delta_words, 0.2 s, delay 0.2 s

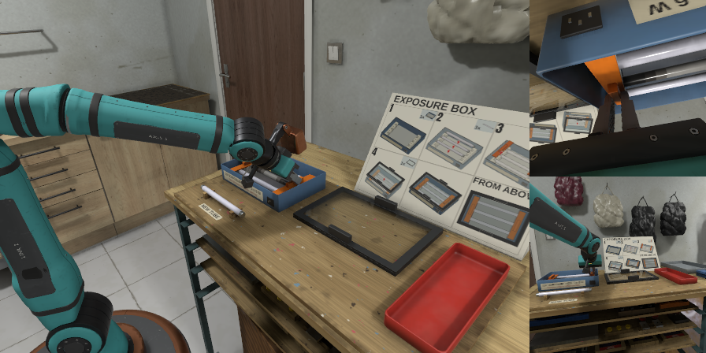R 59 431 812, 53 73 44, -63 0 77, 11. Base. Camera 498, -3 46 89, 100 6 0

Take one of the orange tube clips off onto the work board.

R up 5 close 11 B500500500
